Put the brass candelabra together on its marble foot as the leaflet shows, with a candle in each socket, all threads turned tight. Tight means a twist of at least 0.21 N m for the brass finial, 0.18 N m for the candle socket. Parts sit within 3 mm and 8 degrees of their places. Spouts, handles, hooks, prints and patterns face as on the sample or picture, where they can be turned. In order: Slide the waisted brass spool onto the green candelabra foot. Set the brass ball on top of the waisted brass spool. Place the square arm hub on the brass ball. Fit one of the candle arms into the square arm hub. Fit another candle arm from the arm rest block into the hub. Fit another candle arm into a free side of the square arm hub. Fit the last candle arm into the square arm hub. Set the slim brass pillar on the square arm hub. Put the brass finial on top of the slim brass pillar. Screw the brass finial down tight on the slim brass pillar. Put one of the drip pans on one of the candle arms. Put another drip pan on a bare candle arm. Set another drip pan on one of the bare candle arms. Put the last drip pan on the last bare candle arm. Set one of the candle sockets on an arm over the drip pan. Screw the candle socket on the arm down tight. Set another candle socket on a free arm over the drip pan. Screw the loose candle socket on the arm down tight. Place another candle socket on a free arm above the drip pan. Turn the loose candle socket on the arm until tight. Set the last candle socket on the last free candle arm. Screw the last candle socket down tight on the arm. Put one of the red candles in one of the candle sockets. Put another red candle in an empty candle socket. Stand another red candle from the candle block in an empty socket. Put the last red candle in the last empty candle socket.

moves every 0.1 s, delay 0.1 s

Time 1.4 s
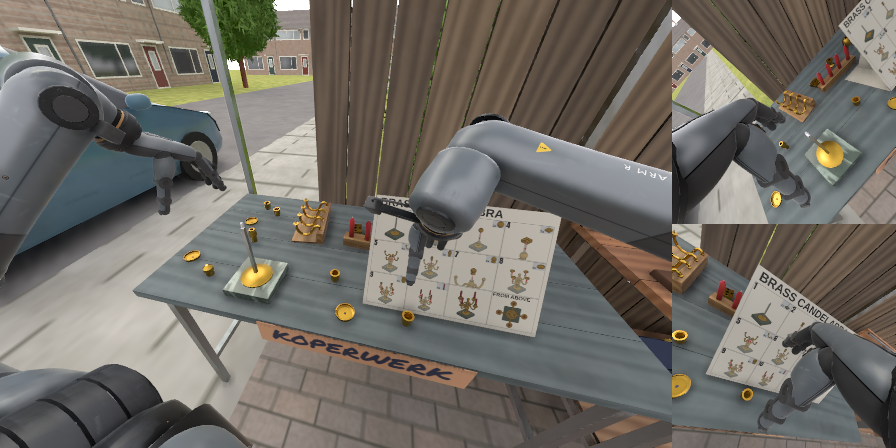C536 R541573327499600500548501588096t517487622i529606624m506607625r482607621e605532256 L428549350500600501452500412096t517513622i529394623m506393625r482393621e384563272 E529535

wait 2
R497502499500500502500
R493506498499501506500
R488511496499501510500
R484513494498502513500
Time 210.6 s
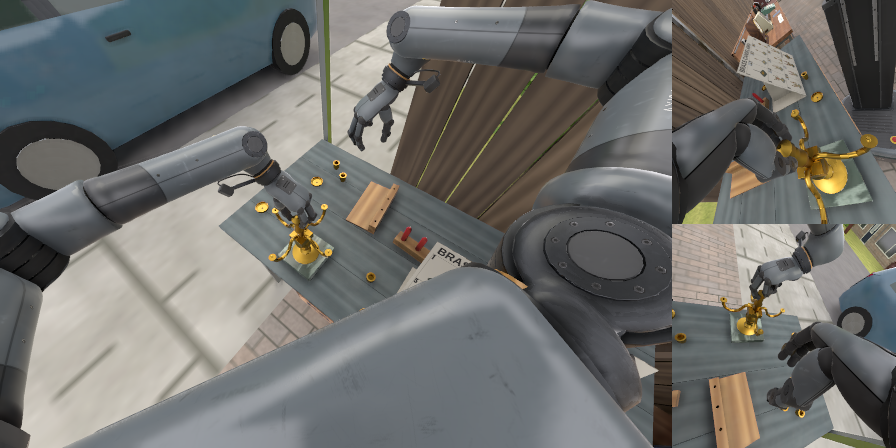C559 R526596374514599498403513477046t517515624i526578625m506578625r487540567e593524316 L474622329500600501412500547023t517473624i525433625m506433624r487458556e402557275 E477559

L499500500499521500500
L500500500500507500500t500494498i500506498m500503499r500499500
hold
Lt500492498i500507498
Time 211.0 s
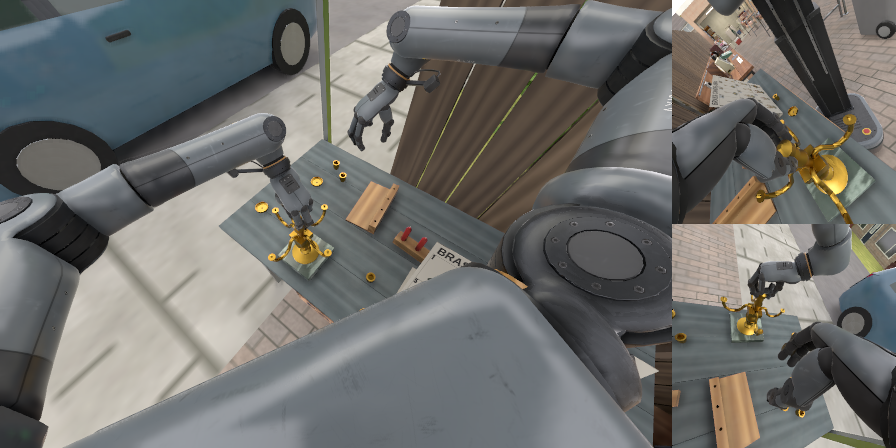C559 R525596374514599498403513477046t517515624i526578625m506578625r487540567e593524316 L474622329501600500433501574023t517473624i525434625m506434624r486458556e410556281 E477559

Lt500493498i500505499
L499499500500498500500t500498500i500502500m500501500
L499499500500495500500t500501500i500499500m500499500
L499500500500485500500t500502500i500499500m500499500
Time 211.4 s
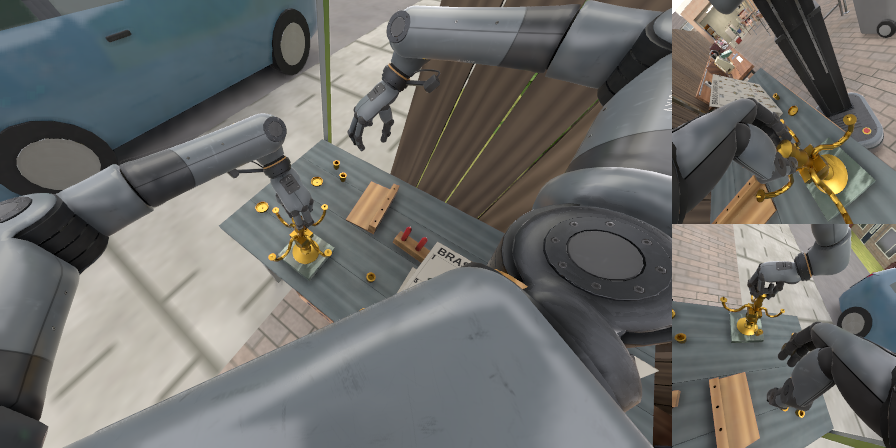C559 R525596374514599498403513477046t517515624i526578625m506578625r487540567e593524316 L474622330501600500432500573024t517474623i525433625m506433624r486457556e410556281 E477559

L499500500500474500500t500502500i500498500m500498500
L499500499500462500500t500502500i500498500m500498500e471497479
L500500499500454500500t500503500i500497500m500497500
L500500499501451500500t500502500
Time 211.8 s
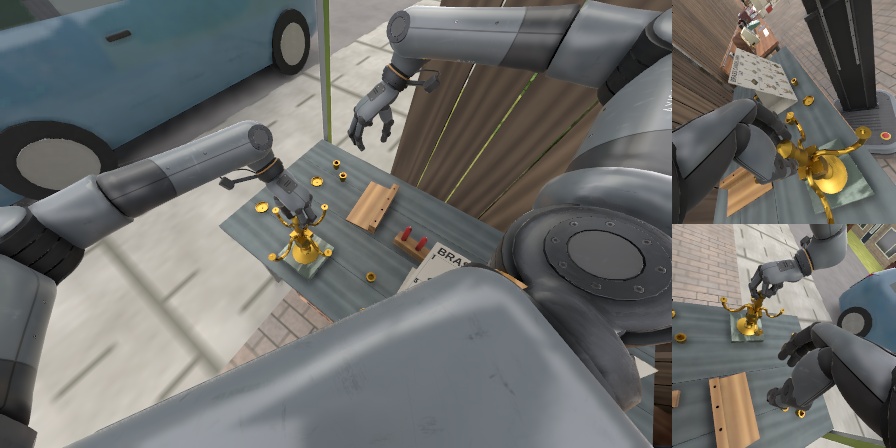C559 R526596374514599498403513477046t517515624i526578625m506578625r487540567e593524316 L474622330500600500410500544029t517476623i526431625m506431625r486457556e402556275 E477559

L500501498501450500500
L500500498500452500500
L502500498500456499500i500499500r500501501e484507477
L503500498501457499500e491533474
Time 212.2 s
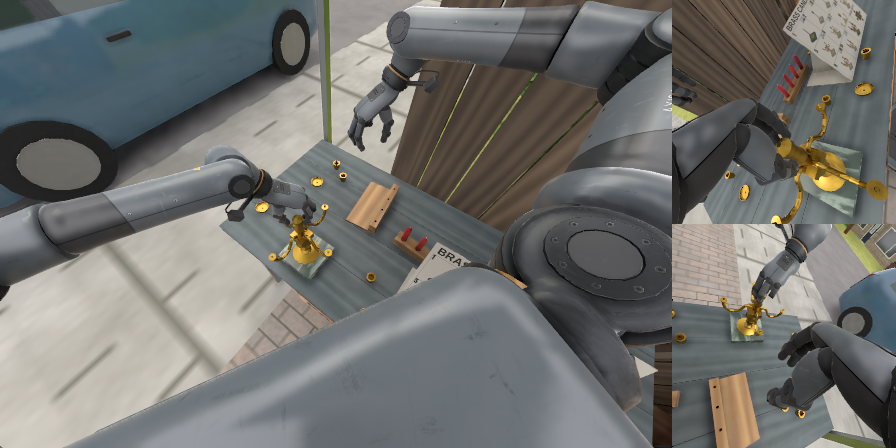C559 R526596374514599498403513477046t517515624i526578625m506578625r487540567e593524316 L474622330499600500404499473033t517478623i526428625m506428625r486457556e390553264 E477559

L502500499501456499500r500501503e498545475
L501499500501453500500r500501505
L501499500501451500500r500502506
L502500501501455500500i500501500r500501505
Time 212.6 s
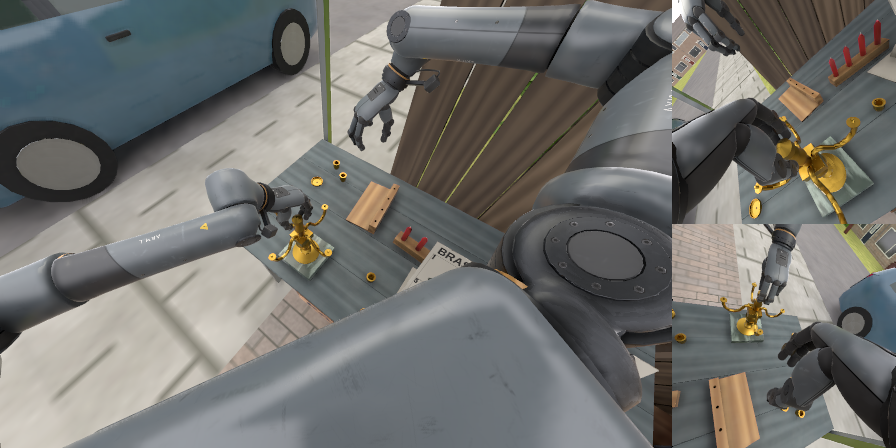C559 R526595374514599498403513477046t517515624i526578625m506578625r487540567e594524316 L474622329500600499440500420034t517478623i526427625m506428625r487458559e389568255 E477559

L502500501501461501500r500501504
L501500501501475501500r500500503
hold
hold
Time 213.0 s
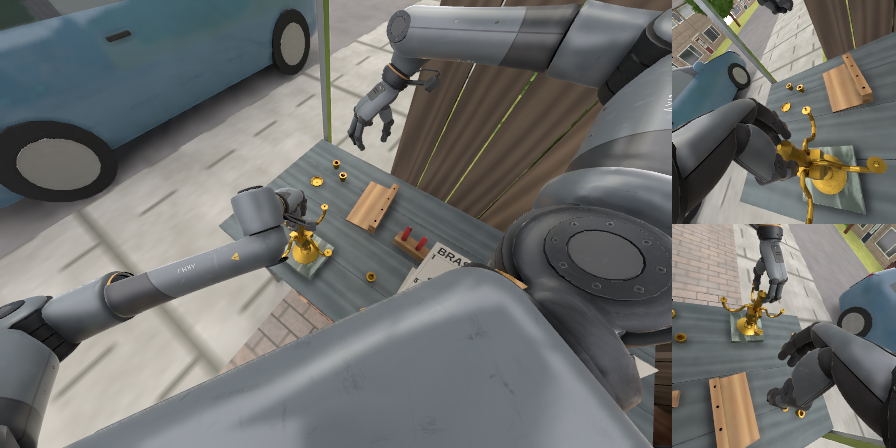C559 R525596374514599498403513477046t517515624i526578625m506578625r487540567e593524316 L474621329501600501490501400033t517478623i526428625m506428625r487460565e395580255 E477559

Lr500500501
Rt500502500i500497500m500497500
R493504499495502500500t500508500i499492500m500492500 L500500500
R483509499488504500500t500505500i499494500m500495500
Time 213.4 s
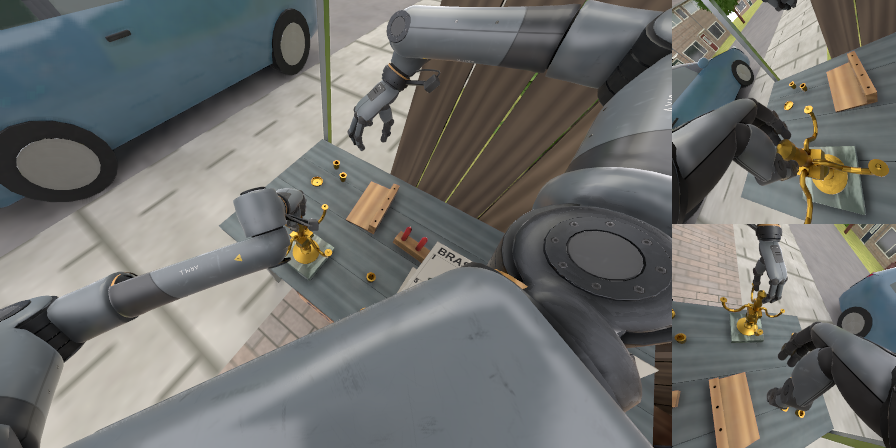C559 R526595374514599498403513477046t517516624i526578625m506578625r487540567e593524316 L474621329500600501491501400033t517478623i526428625m506428625r487460567e396580255 E477559

R474518498485506500500t500506499i500496499m500497499r500500499
R468525497484506500500i500495499m500496499r500499500e470514522
R466531495484506500500t500505500i500495500m500494500r500500501
R466534493484506500500m500495500r500500501
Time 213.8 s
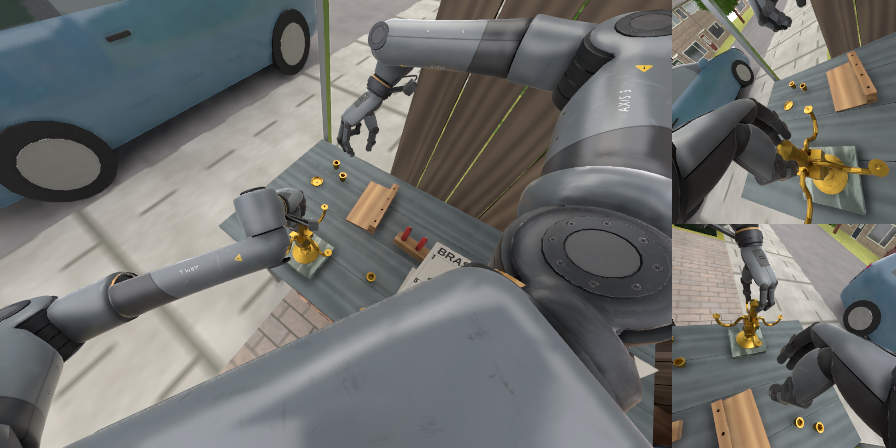C559 R516603372513596477402509483032t517523623i526570624m506571624r487540566e584529324 L474622329500600501491501400033t517478623i526428625m506428625r487460567e396580255 E477559

R468537491484506500500t500503500
R469538491484506501500t500504499i500497499m500498499r500500499
R471540489485506502500t500501500i500499500m500499500
R473542487485506502500m500500501
